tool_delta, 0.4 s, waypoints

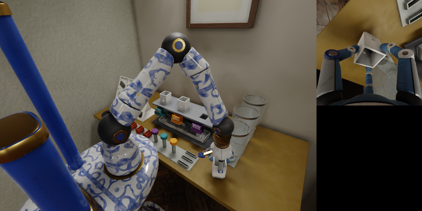R 235 632 483, 11 99 12, 27 -14 95, 57, tips 0 -35 146, 34 18 146, -33 18 146. Base. Camera 716, -4 52 85, 100 8 0

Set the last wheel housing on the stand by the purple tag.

R518501451500500500485t500511497i483492495m517491494 B500499500
